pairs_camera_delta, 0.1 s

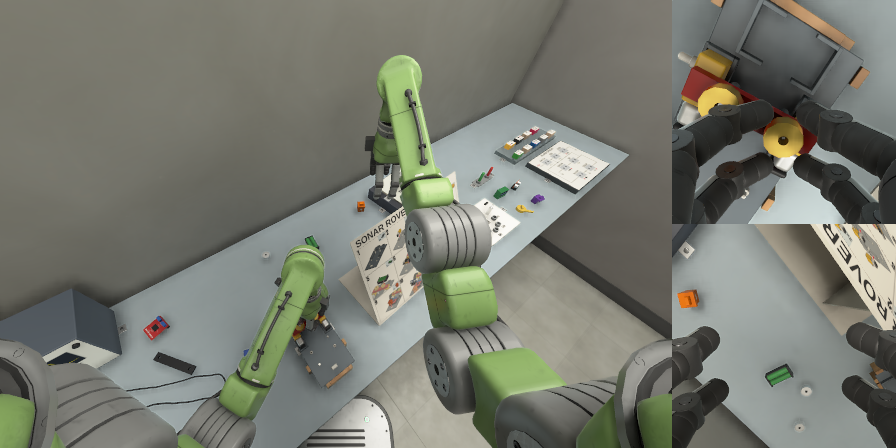R 120 -110 691, 0 62 78, 1 78 -62, 74, tips 18 -45 146, 18 45 147, -18 45 147, -18 -45 147. L -62 244 709, 0 62 78, 44 -71 56, 13, tips 19 14 147, 18 -14 146, -18 -14 146, -18 14 146. Base. Head 0 52. Camera 1594, 0 -62 -79

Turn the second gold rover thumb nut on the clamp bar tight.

R: position x=+0 y=+0 z=+0 grip=+1 thumb thumb_x=+0 thumb_y=+0 thumb_z=+0 index index_x=+0 index_y=+0 index_z=+0 middle middle_x=+0 middle_y=+0 middle_z=+0 ring ring_x=+0 ring_y=+0 ring_z=+0 | L: position x=+0 y=+0 z=+0 rotation rx=+0.0 ry=-18.1 rz=-22.8 grip=+1 thumb thumb_x=+0 thumb_y=+0 thumb_z=-1 index index_x=+0 index_y=+0 index_z=-1 middle middle_x=+0 middle_y=+0 middle_z=+0 ring ring_x=+0 ring_y=+0 ring_z=+0 | base forward=+0 left=+0 turn_left=+0.0
